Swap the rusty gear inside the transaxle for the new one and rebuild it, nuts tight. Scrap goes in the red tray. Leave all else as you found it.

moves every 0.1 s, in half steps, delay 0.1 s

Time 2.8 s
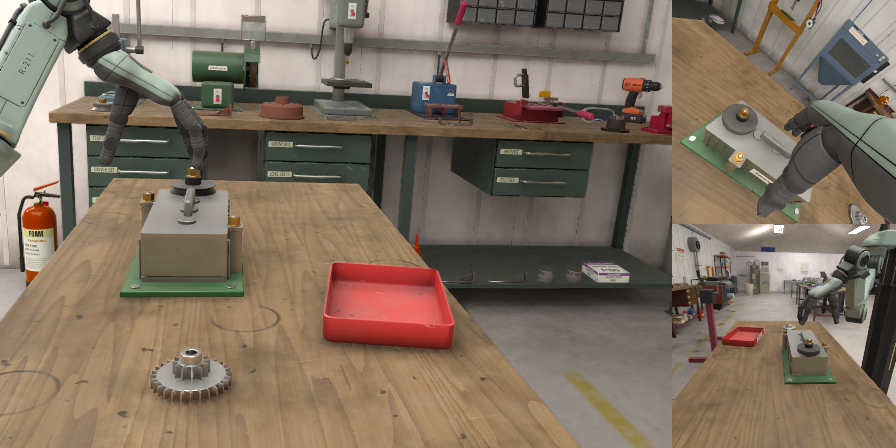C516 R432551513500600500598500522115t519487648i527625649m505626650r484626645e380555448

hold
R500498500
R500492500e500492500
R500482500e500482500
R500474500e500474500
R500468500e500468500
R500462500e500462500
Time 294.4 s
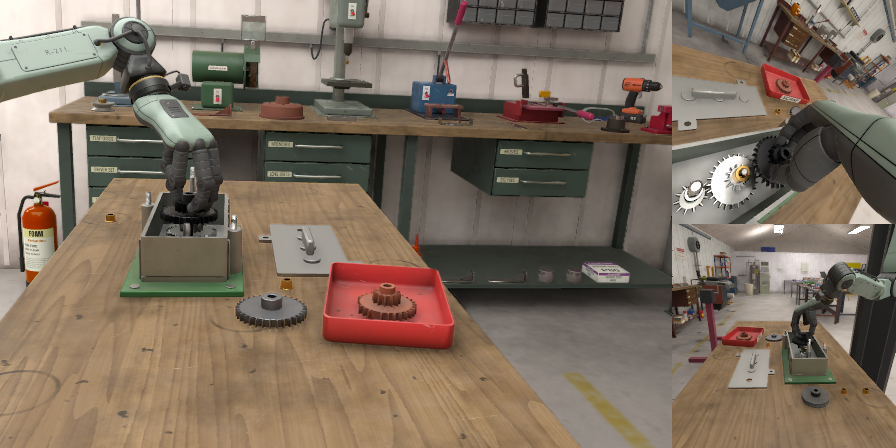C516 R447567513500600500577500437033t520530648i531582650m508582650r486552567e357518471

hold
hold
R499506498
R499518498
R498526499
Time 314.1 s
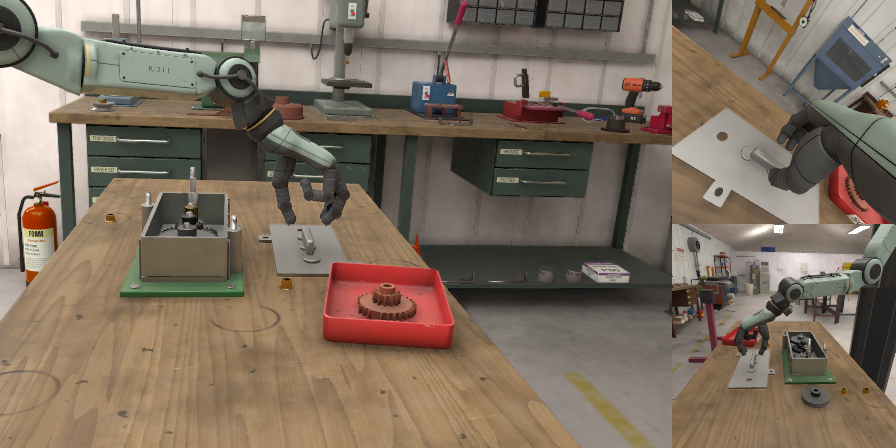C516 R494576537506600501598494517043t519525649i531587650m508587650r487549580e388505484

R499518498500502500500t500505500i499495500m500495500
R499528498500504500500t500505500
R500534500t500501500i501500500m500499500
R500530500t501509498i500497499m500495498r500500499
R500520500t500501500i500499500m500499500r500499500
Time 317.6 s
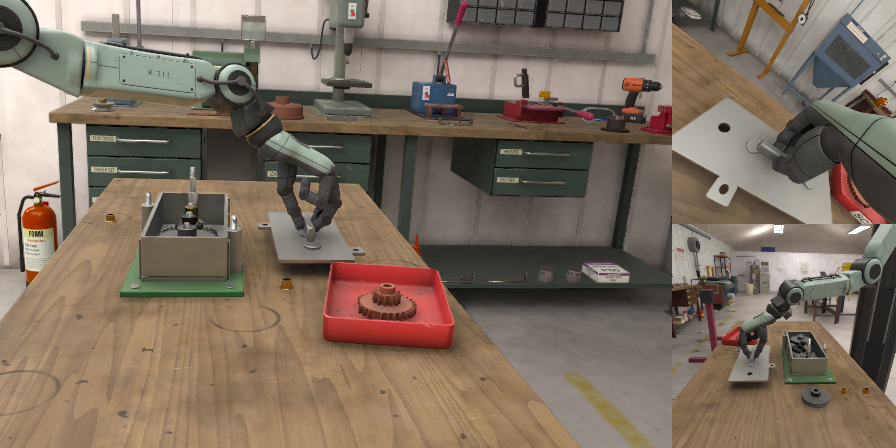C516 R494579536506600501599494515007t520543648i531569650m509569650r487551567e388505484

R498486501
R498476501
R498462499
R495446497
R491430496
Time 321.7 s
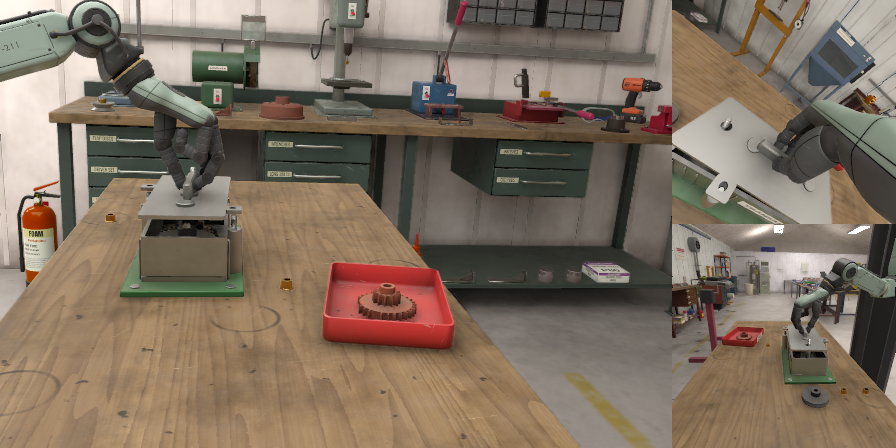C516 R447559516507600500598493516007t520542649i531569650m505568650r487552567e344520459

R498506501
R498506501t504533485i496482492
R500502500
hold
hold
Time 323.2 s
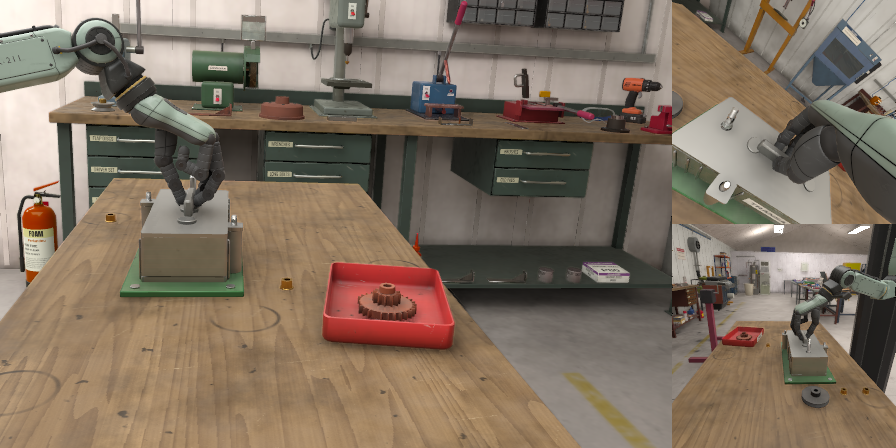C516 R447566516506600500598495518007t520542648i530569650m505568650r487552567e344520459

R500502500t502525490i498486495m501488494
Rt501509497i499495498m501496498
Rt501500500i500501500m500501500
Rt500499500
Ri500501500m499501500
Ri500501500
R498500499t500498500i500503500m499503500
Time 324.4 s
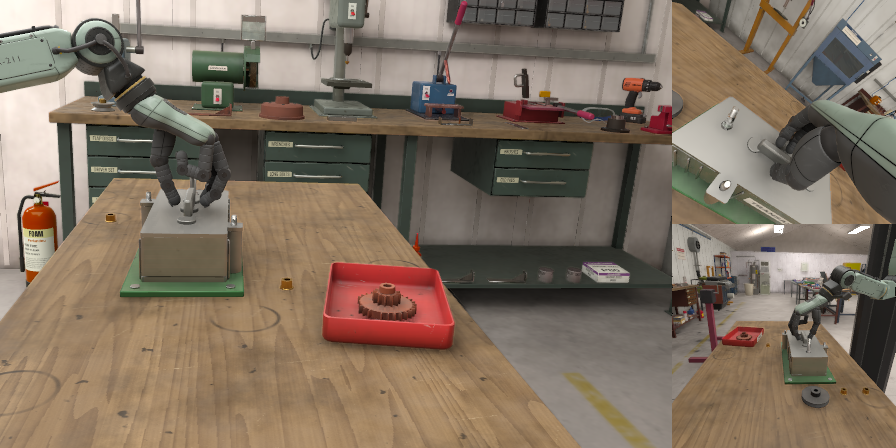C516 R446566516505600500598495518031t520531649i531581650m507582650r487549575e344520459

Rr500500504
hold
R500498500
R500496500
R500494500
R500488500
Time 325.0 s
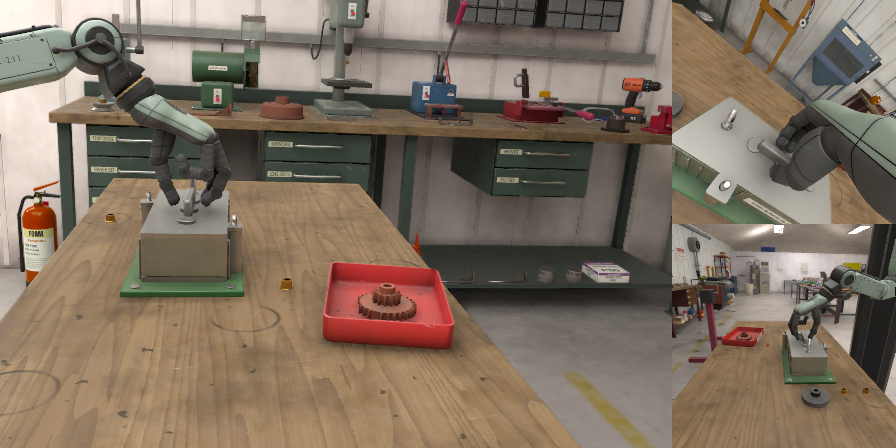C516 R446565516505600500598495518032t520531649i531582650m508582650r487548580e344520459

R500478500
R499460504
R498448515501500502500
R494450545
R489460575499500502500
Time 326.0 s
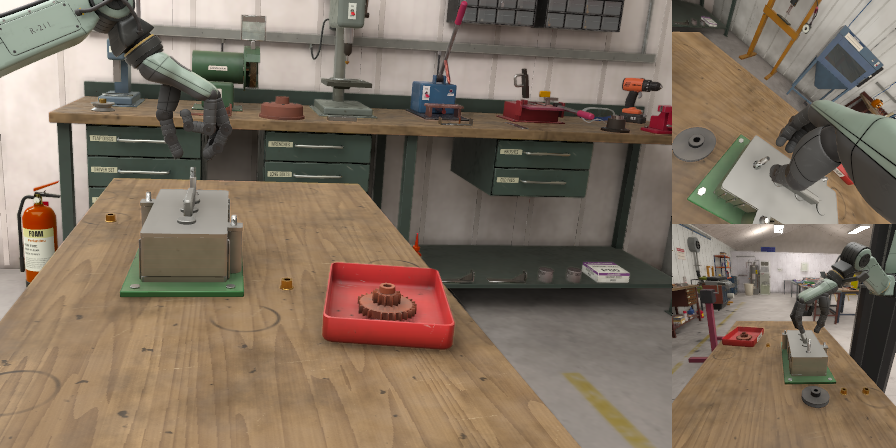C516 R442551542503600499598497518032t520531649i531582650m508582650r487548580e355518472

R485516597
R486532593502500501500
R486548585502500501500
R489566567501500504500
R493578550
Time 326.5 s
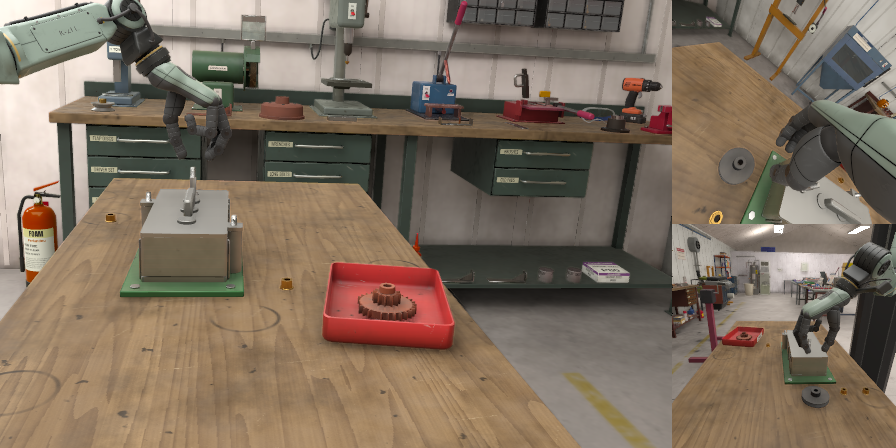C516 R438558568502600499599498516032t520531649i531582650m508582650r487548580e361513487

R496578530502500501500
R498568515
R499550504
R500530500
R501514498
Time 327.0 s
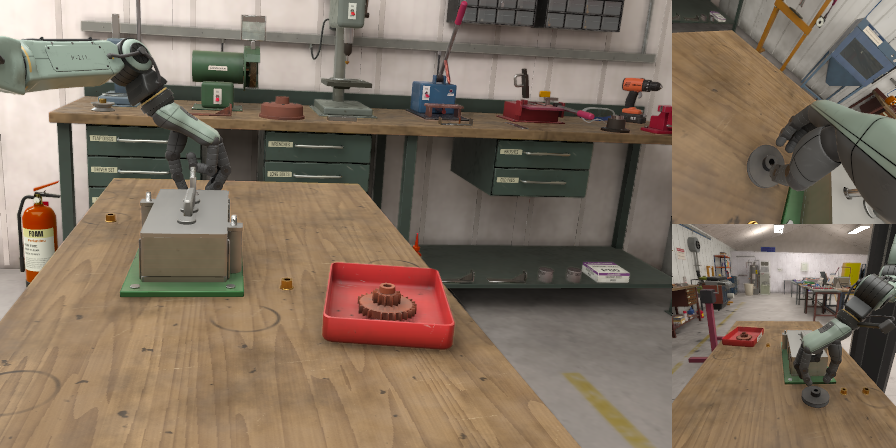C516 R437576576500600499599500516032t520531649i531582650m508582650r487548580e363511493

hold
hold
hold
R500506500t500497500i500503500m500503500
R500514500t500495500i500505500m500505500
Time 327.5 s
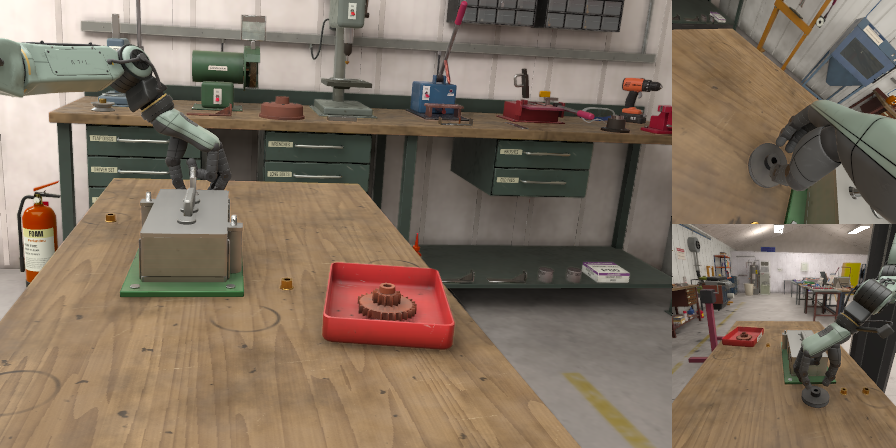C516 R437578576500600500599500516032t520531649i531582650m508582650r487548580e363511493

R500524500
R499528498
R498522499
R498514501
R500508500
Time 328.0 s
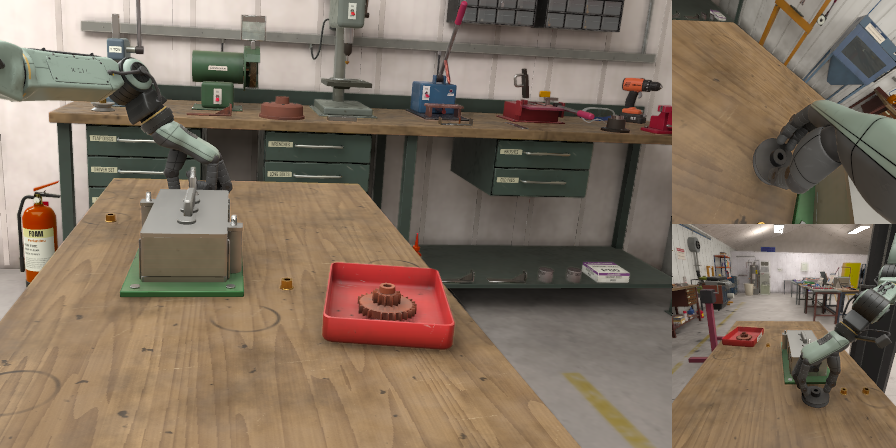C516 R437584576500600500599500516042t519526649i531587650m508587650r487548580e364511494

hold
hold
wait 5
Rt500505500i500496500m500496500
Rt500506500i500494500m500495500
Rt500506500i500494500m500495500
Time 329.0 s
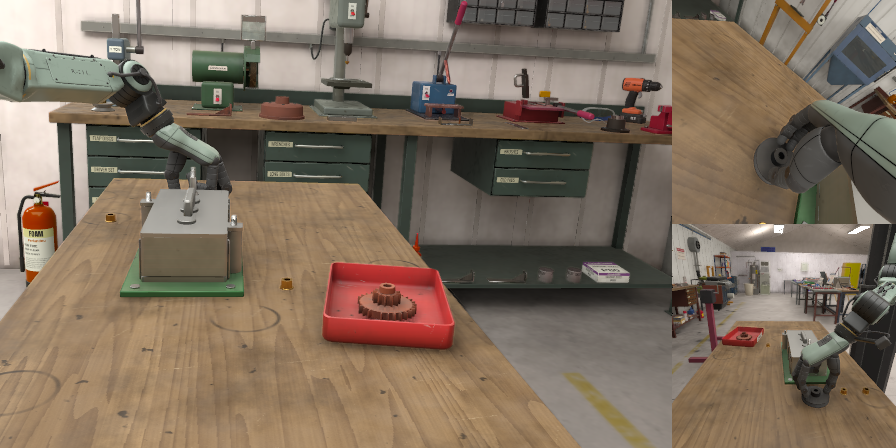C516 R437585576500600500599500516038t520528649i531585650m508585650r487548580e364510494

Rt500505500i500494500m500495500
R500502500t500504500i500494500m500495500
Rt500504500i500494500m500495500
Rt500505500i500499500m500495500
Rt500505500m500495500
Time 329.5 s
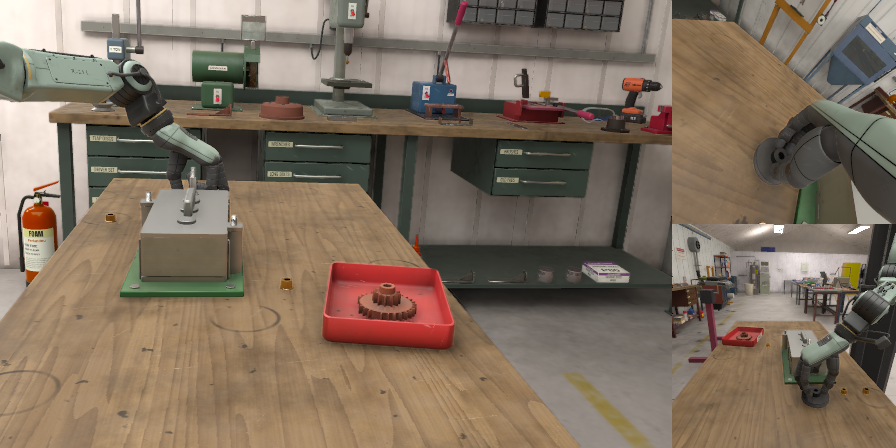C516 R437585576500600500599500516024t520534649i531576651m508577650r487548580e364510494

Rt500500499m500495500
Rt501511497i499491498m500495498r500500499
Rt502523493i498486496m500490495r500500496
Rt503533488i498483494m499487493
Rr500500496
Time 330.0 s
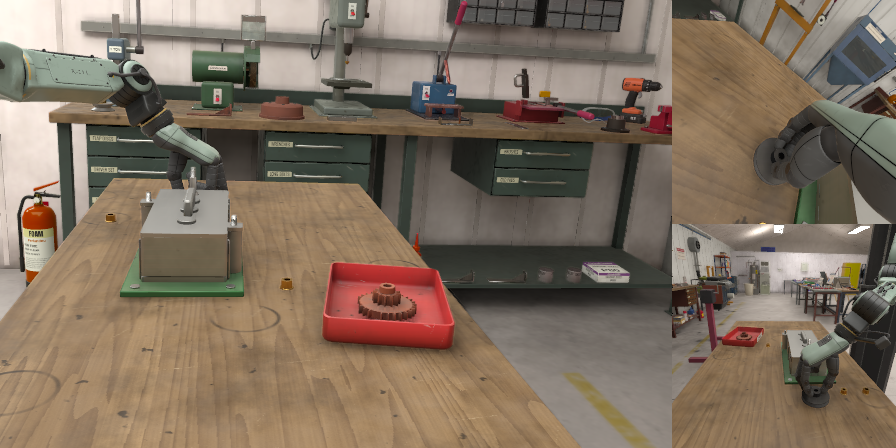C516 R437585576500600500599500516019t520536649i531575650m508574650r487549576e364510494

Rt503532488i497483494m499486493r500500497
R500498500m500486494r500500497
R500492500r500501497
R500486500
R500482500r500501497
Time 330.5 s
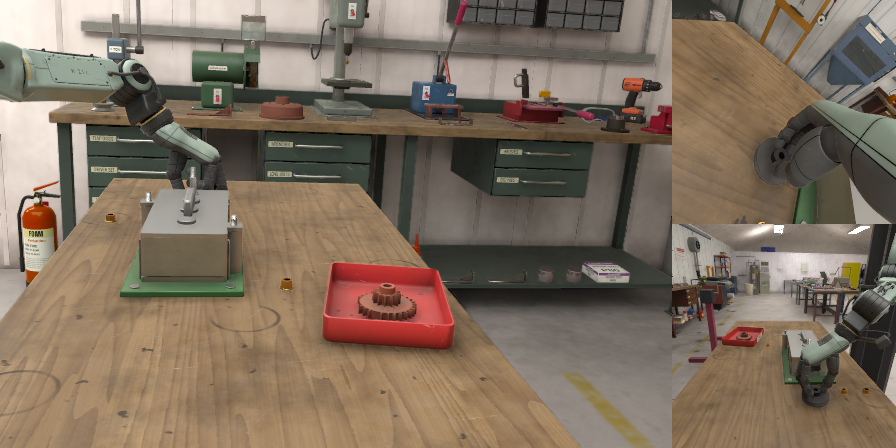C516 R437584575500600500599500516019t519537648i531574650m508574650r487549572e364511494

R501482502
R501482502r500501497
R501486502
R500494500
Rr500501499
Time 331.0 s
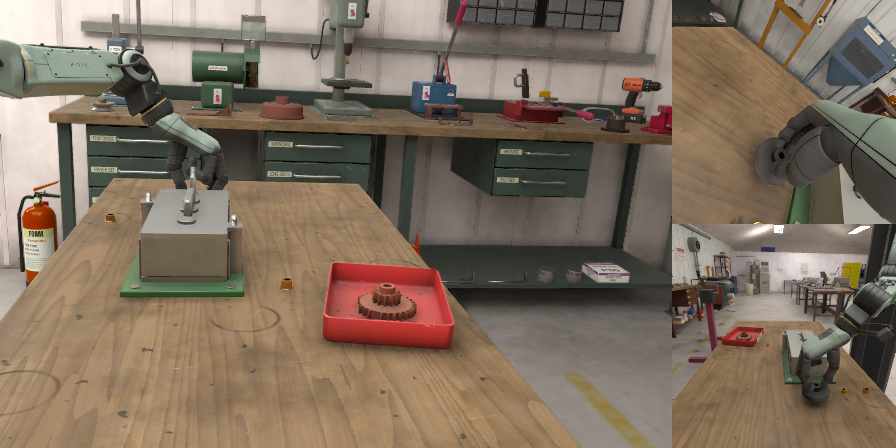C516 R437580576500600500599500516019t519537648i531575650m508574650r487551568e363511493

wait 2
R500492500
R500482500
R500468500
R499452498
R500436494
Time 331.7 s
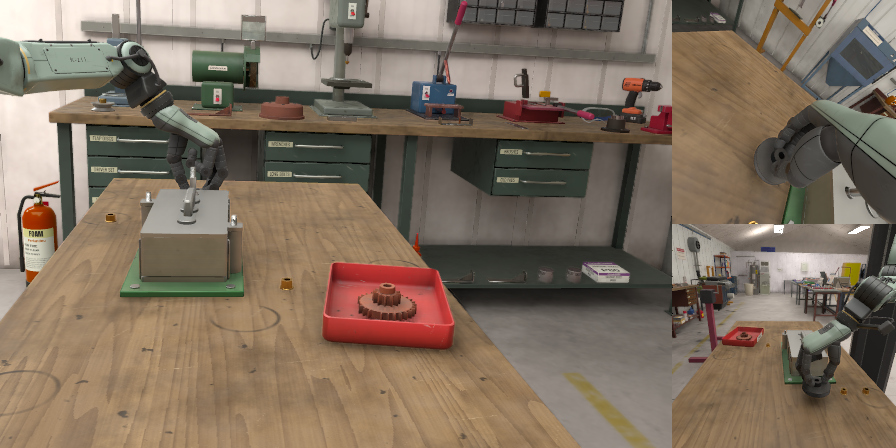C516 R437575576500600500599500516019t519537648i531575650m508574650r487551568e363511493

R501424489
R502418485
R504418476
R506422461
R509432448
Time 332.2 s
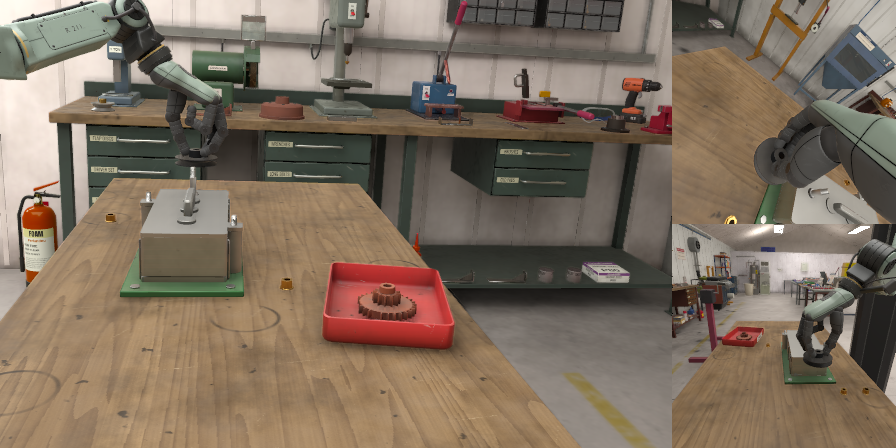C516 R437554571501600500599499516019t519537648i531575650m508574650r487551568e362512490

R511454433
R513476420
R512492416
R511504420
R509512435
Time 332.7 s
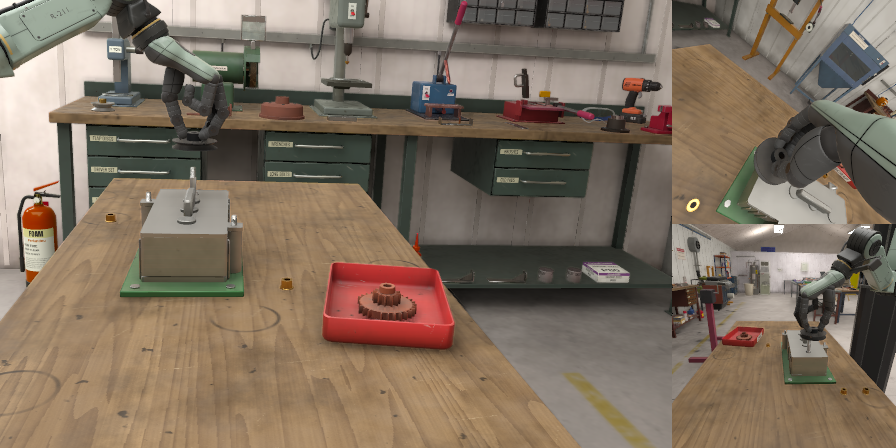C516 R440545551500600500599500516019t519537648i531574650m508574650r487551568e360516480

R505516451
R504516470
R503514487
Rt505531488i497483494
R500504500
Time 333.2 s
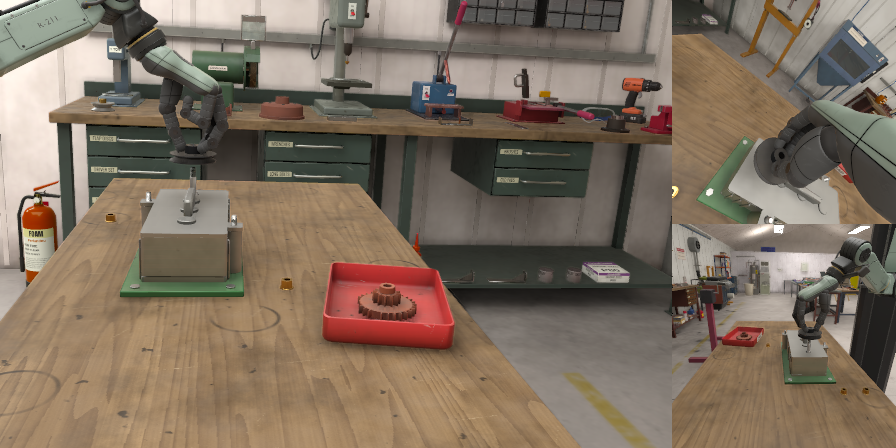C516 R442549542500600500599500516019t519537648i531574650m508574650r487551568e356518473

R501500502500502500500
hold
hold
R499506498
R499510498
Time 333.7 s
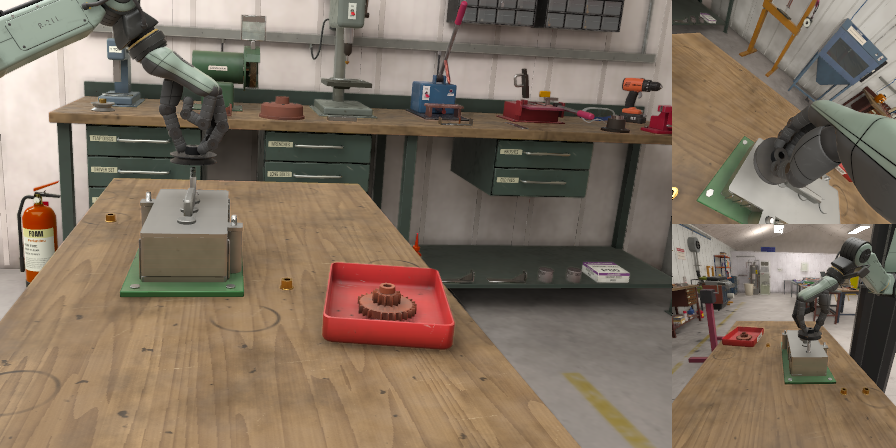C516 R442549542500600500599500516018t520537648i532575650m508574650r487551568e356518473

R499514498
R500512500
R500512500
R498510501
hold
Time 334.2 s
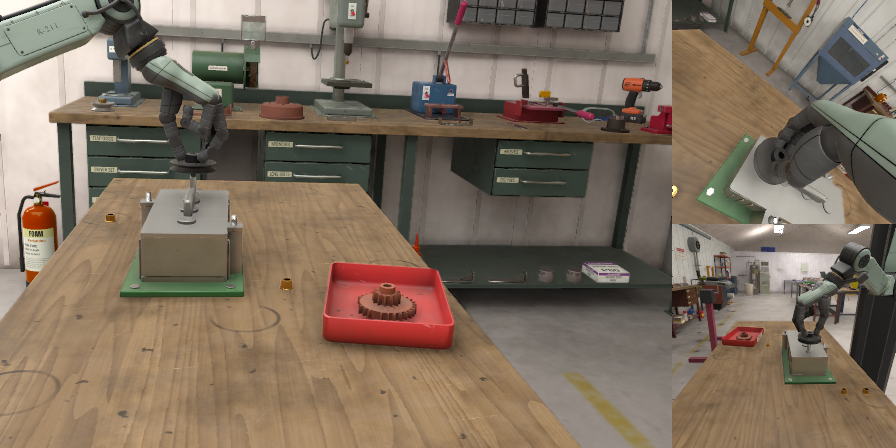C516 R442553542500600500599500516018t520537648i532575650m508574650r487551568e356518472

R500500500
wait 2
R500506500
R500514500t503531489i496482494
R500518500
R500516500
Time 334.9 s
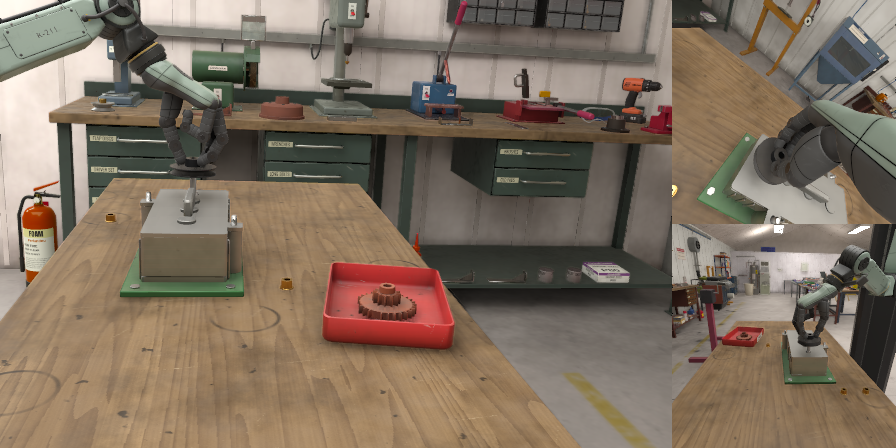C516 R442555542500600500599500516018t520537648i532575650m508574650r487551568e355518472

R500510500
hold
hold
R498504499
R498512499
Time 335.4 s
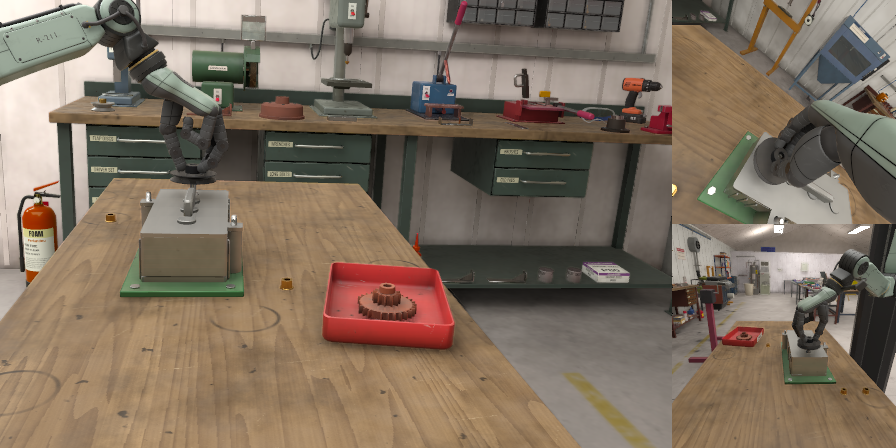C516 R442557542500600500599500516019t520537649i531575650m508574650r487551568e355518471

R500516500
R500518500
R500518500
R500514500
R500506500
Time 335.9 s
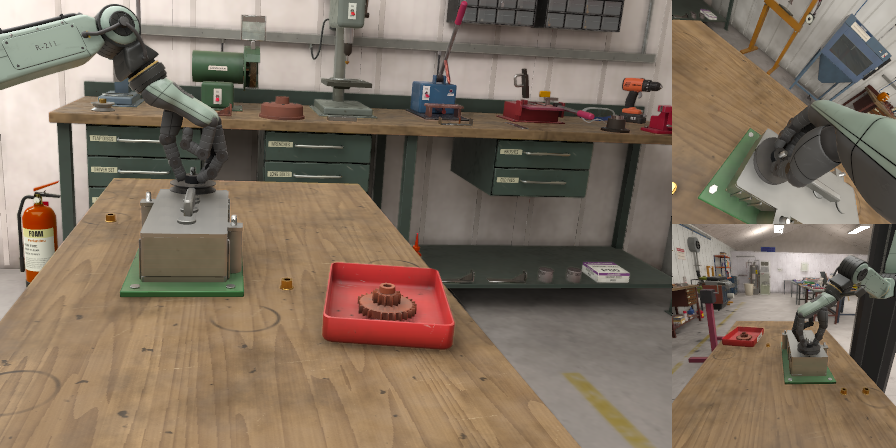C516 R442562542500600500599500516019t520537649i531575650m508574650r487551568e354518471

Rt502530488i497481493m500487494
hold
hold
Rt501516495i498491497m500493497
Rt501500500i500501500m499500500
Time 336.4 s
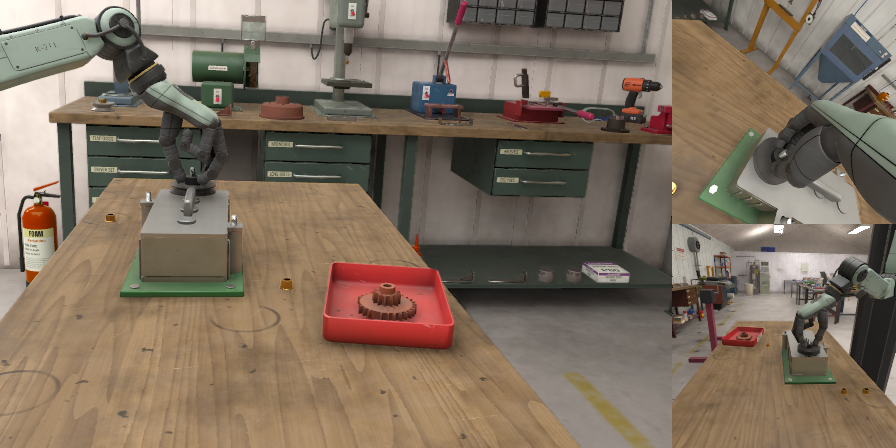C516 R442562542500600500599500516019t520537648i531575650m508574650r487551568e354518471

hold
Rt501500500i500501500m500501500
Rt500500499i500501500
Rt500499500m500501500
Rt500496500i499505500m500505500r500500501
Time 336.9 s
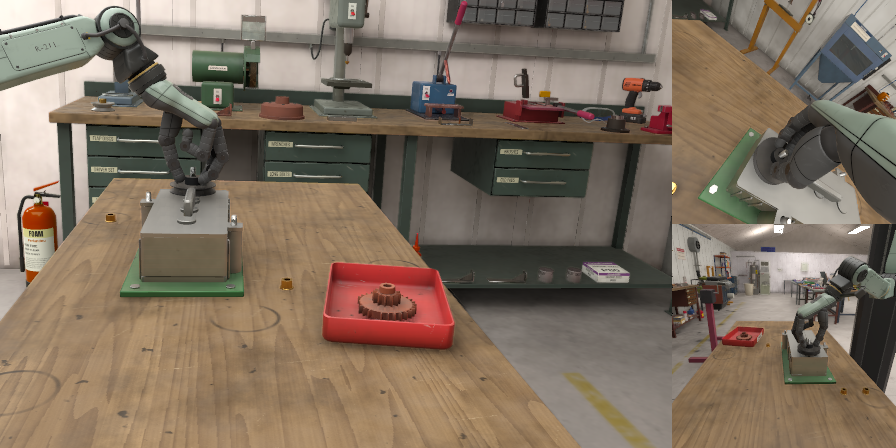C516 R442562542500600500599500516024t520534648i531577650m508576650r487551568e354518471

Rt500492500i499509499m500510499r500498505
Rt499490500i499512499m500511500r500499506
Rt499494500m500507500r500499506
Ri500502500m500502500r500499506
Ri501498500r500499505
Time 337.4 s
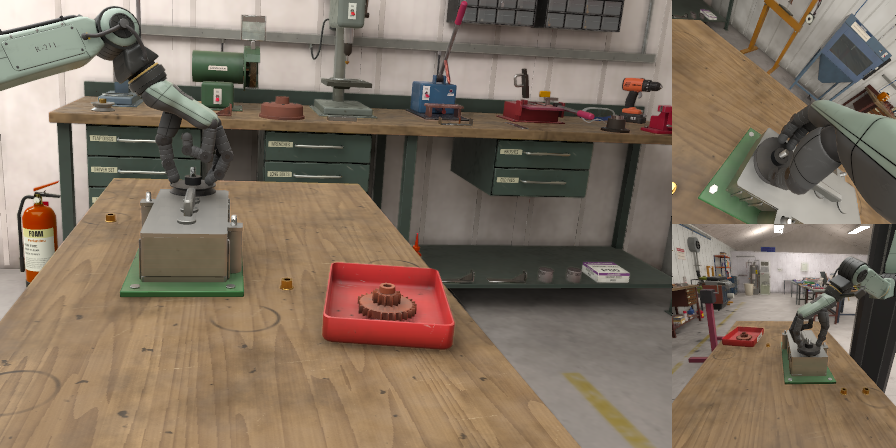C516 R442562542500600500599500516044t519525649i530589649m508587650r487550574e354518471

Rt500501500r500499504
R500498500
hold
R500496500r500500501
R500492500
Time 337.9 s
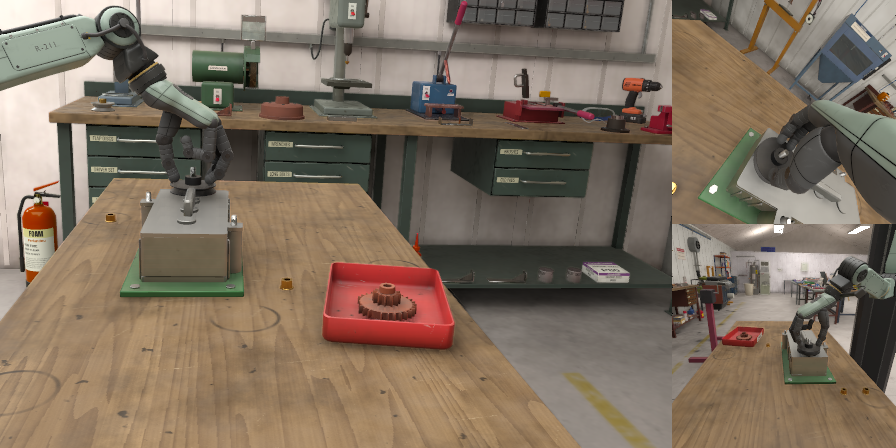C516 R442562542500600500599500516042t520526649i531587649m508587649r487549579e354518471

R500484500
R500472500
R500458500
R494450502500492500500
R486452508500478500500
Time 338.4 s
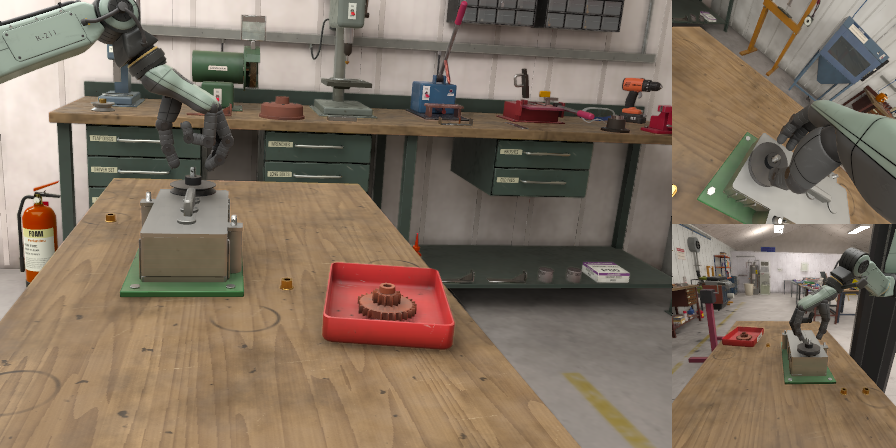C516 R442555542500600500599500516042t520526649i531587649m508587649r487549580e355518471

R473464514500470500500
R460478521500468500500
R453494525499468502500
R451506526501468502500
R458518522500468500500
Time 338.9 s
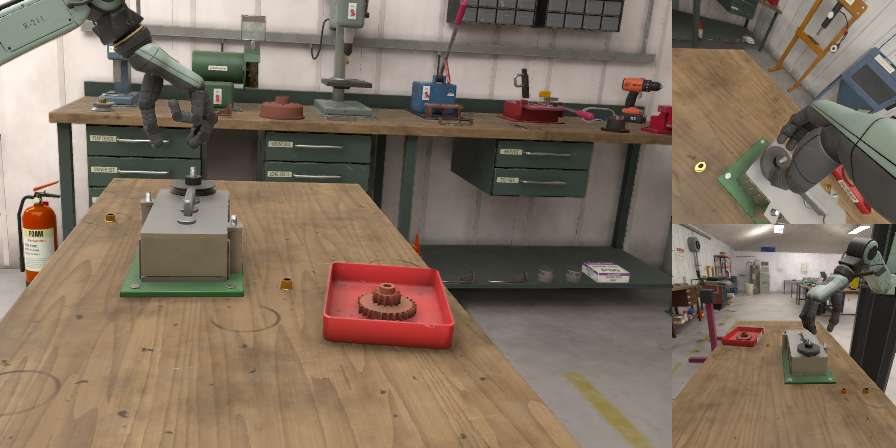C516 R432548547500600500590500543042t520526649i531587649m508587649r487549580e353519470

R471530514500470500500
R484530509501476502500
R495524504502486501500
R498516501502492499500
hold
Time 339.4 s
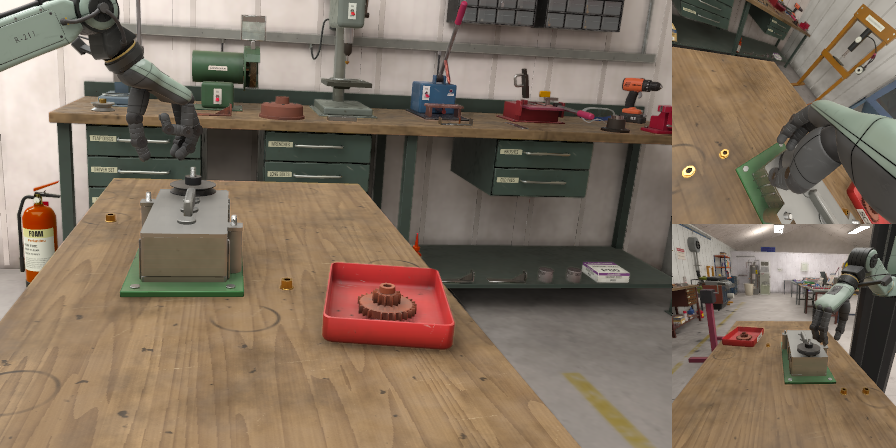C516 R427555550500600500579500562042t520526649i531587649m508587649r487549580e349519466

R500500500
hold
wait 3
Rt500496501i499505502m500495498
Rt500484502i496518503m499480485
Rt500472501i493526501m499467462
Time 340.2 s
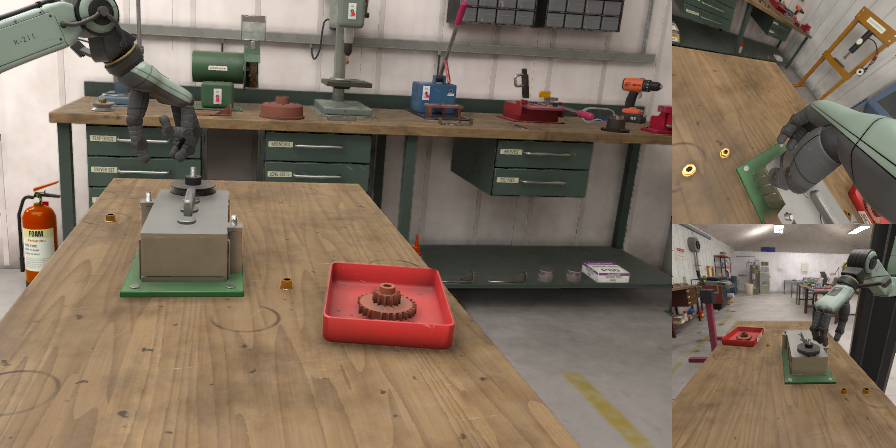C516 R426555549500600500578499562043t519525649i531588650m508586649r487549580e349519465

Rt501471499i491529497m500474451
Rt500477497i493521496m501488459
Ri495511497m501497482
Rm501499493
Rm500500497
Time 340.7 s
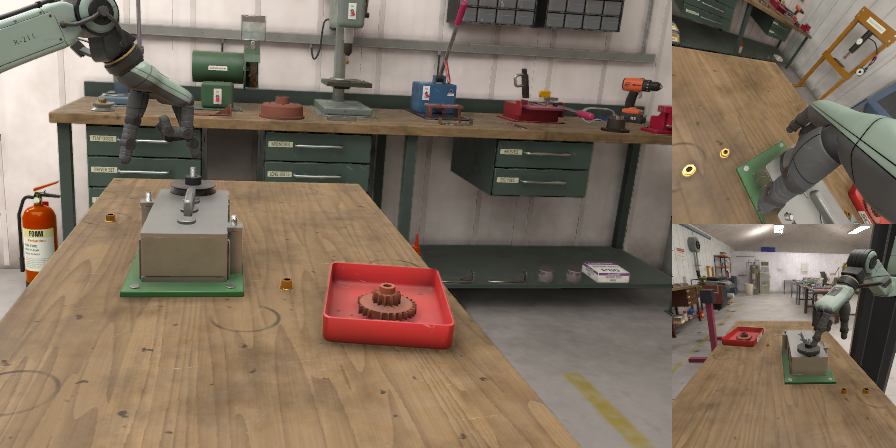C516 R426555549500600500578499562081t519489648i520625649m508552593r487549580e349519465

hold
hold
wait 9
R495506504500496500500t500502501i500491502
R486514508500492500500t500506501i500488502
R471526514500486500500t500509501i500486501
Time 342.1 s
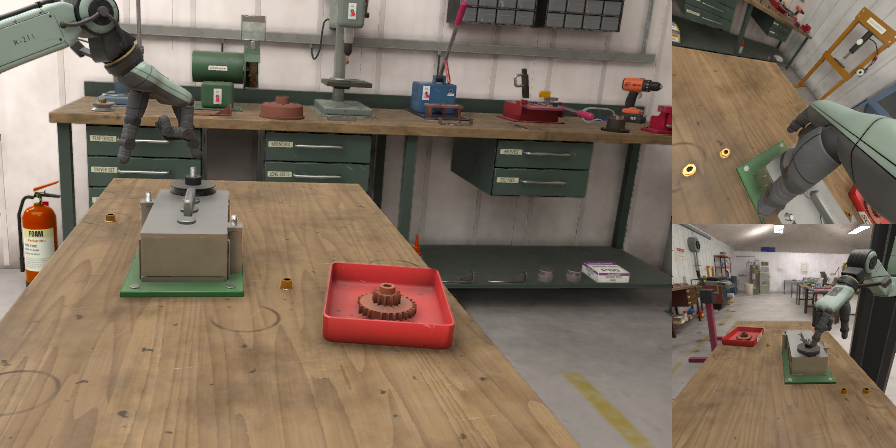C516 R426556550500600500578499563081t519488648i519623649m508552590r487549580e349519465

R456538522498478501500t500511501i500489500
R444552530500472500500i500490500
R437560534501468502500t500506499i500490500
R431564535501464502500t500504498i500489500
R433562535502464499500t500507499i500489500
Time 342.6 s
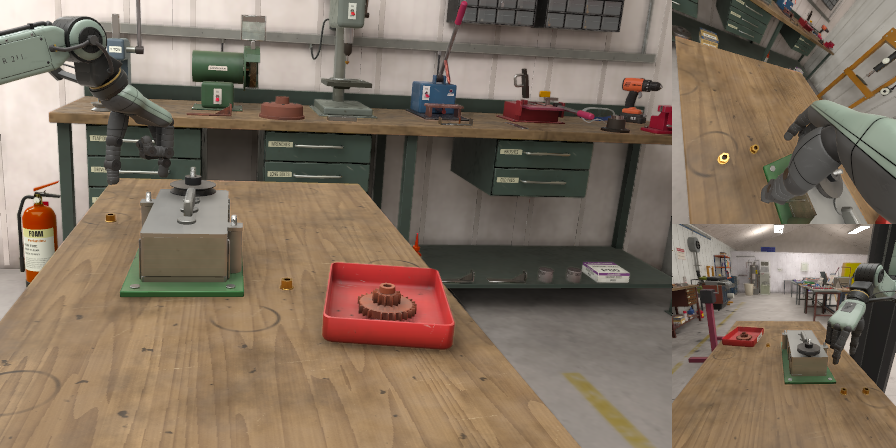C516 R414567556500600499562500578057t519501649i519603650m508552590r487549580e346520463

R442556530502470499500t500509500i500489500
R451546524501476502500t500510500i500489500
R465530518501482502500t500511500i501489500
R480518510502490501500t500511500i500494500
R491508505t500511500i500494500
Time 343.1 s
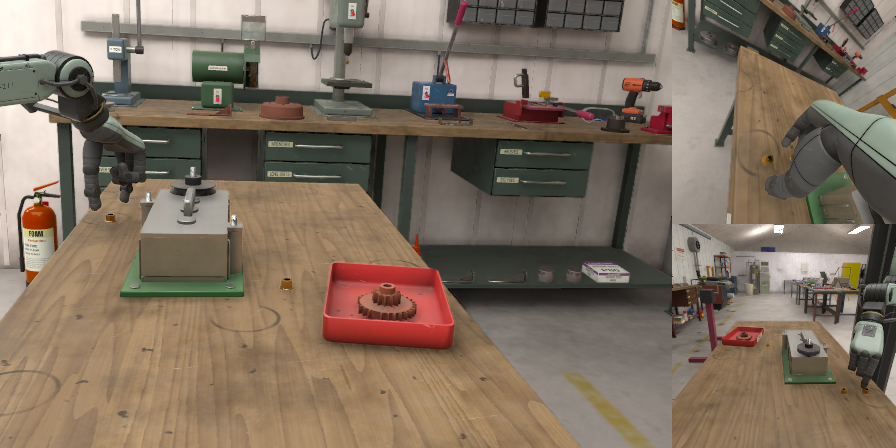C516 R399581564500600499540501592036t519514649i520586650m508552590r487549580e345520462

R498502501500498500500t500511500
Rt500511500
Rt500502499i500495499m500500499
Rt501511497i502486496m500500497r500500497
Rt500501500i500501500m500501500r500499500
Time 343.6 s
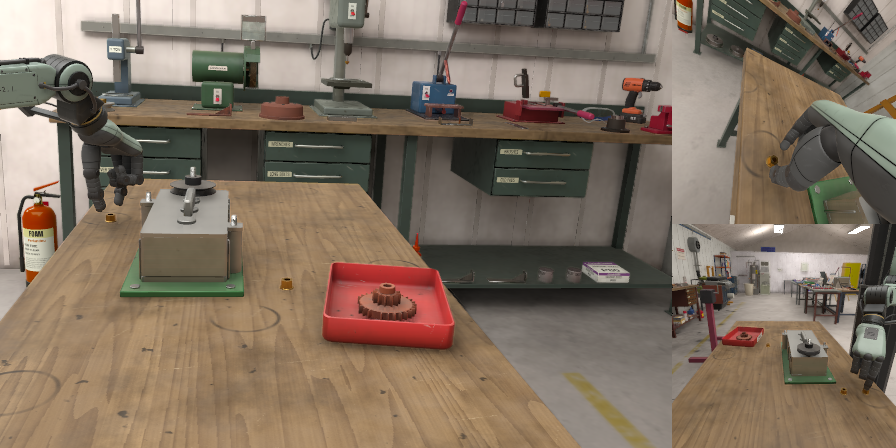C516 R398582564500600500538500593017t519529649i520579650m508552590r487549580e345520462

R498506501500504500500t500502501i499505501m500500501r500500501
R498512501500506500500t500500501i500502501m500500501r500500501
R498520499500506500500t501513497i502487496m500500497r500501497
R499526498500506500500t500501500i500502500m500500501r499500500
R500524500m500500501r500500501
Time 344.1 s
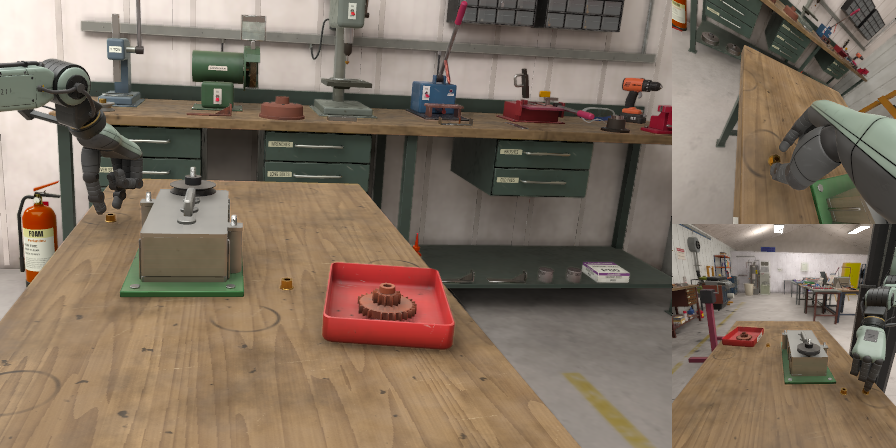C516 R398584564500600500541500591008t520536648i522573649m508553588r487549579e344520462

R501514502t499493502
R500506500
hold
hold
hold
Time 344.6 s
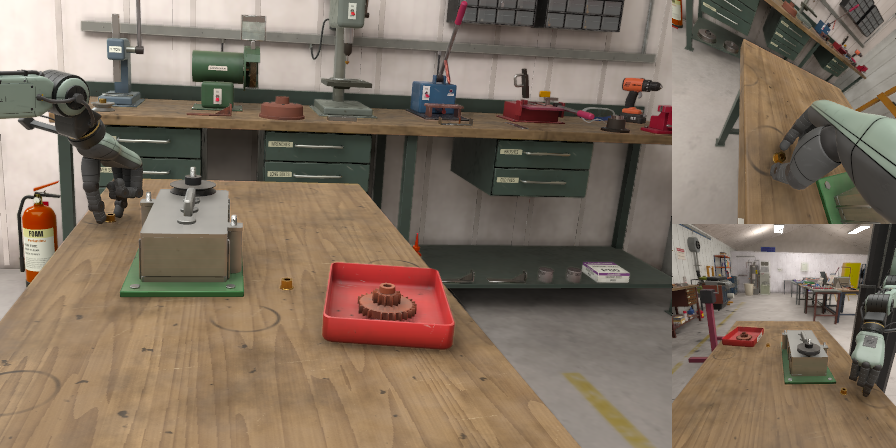C516 R398588564500600500542500591015t519532649i521579650m508553590r487549580e345520462

Rt500505500i500498501
Rt500507500i500497501
Ri500495500
Rt500506500i500493500
Rt500505500i501493500
Rt500505500i501494500
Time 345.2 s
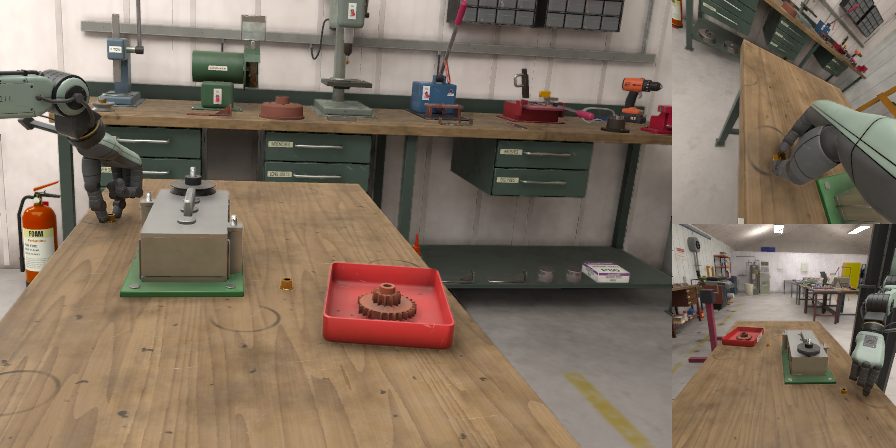C516 R398588564500600500542500591005t519540649i521575651m508553589r487549580e345520462

Rt500503499i501496499
R500502500t501508497i501492497m500500498r500500498
Rt502512495i502487495m500500496r500500496
Rt502513495i502487495
R500498500t501513496i502487496m500500496r500500496
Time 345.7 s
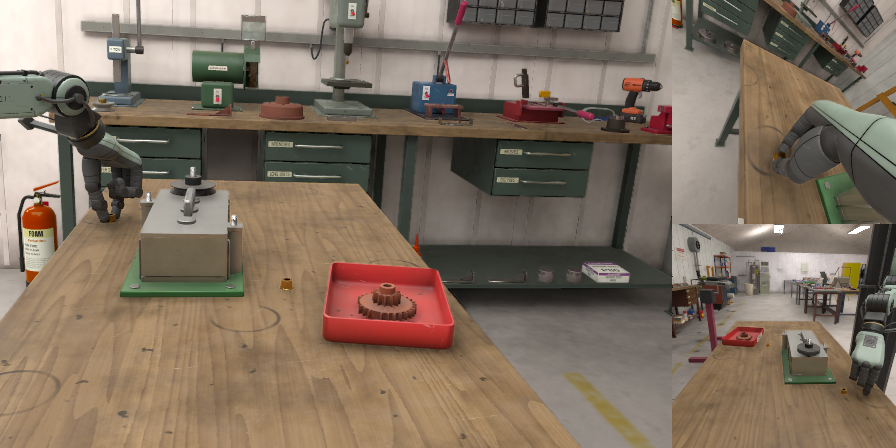C516 R398588564500600500542500591002t520541649i521572650m508553588r487549578e345520462

R500492500m500500496r500500497
R500486500m500500496r500500497
R500484500m500500496r500501497
R500482500
R500484500t502513497m500500496r500501497
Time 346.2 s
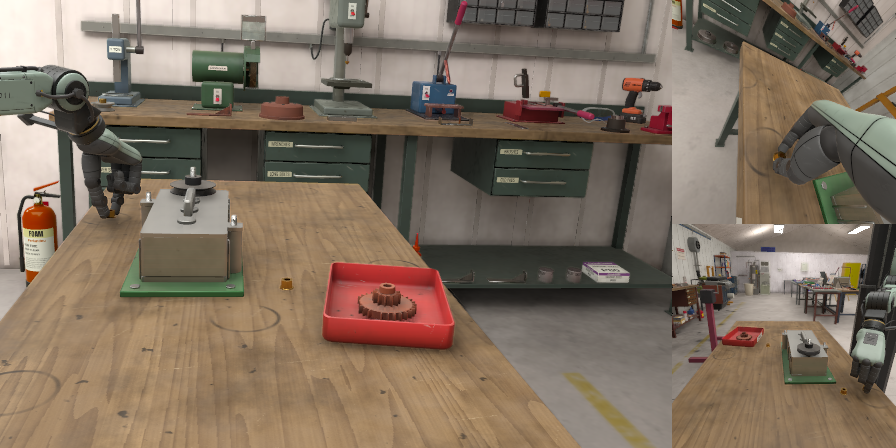C516 R398585564500600500542500591002t519542648i521572650m508553581r487549572e344520462

R500488500
R500494500m500500497r500501497
Rm500501498
hold
Rm500501499r500501499
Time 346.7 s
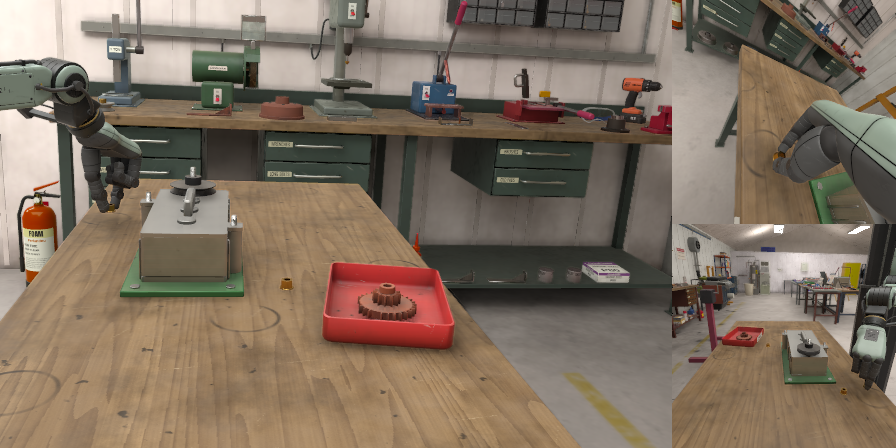C516 R398583564500600500542500591002t519542649i521572650m508554576r487551568e344520462

R500496500500498500500
R500488500500494500500
R502472499500488500500
R504454499500482500500
R506442498500476500500
